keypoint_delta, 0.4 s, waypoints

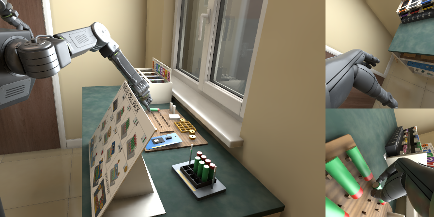R -51 474 1147, 45 88 14, -31 0 95, 7, tips 13 25 105, 13 52 105, 5 37 60, -8 34 53, -18 33 48. L -677 152 1160, 0 100 0, -28 0 -96, 81, tips 13 10 103, 18 -89 104, 3 -90 105, -11 -90 102, -24 -88 86. Base. Camera 500, 2 38 93, 100 -6 0

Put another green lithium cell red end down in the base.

R527452512514490506519490494t500504499i500497499m500500500r500500500l500500501 L500500500 B500500500
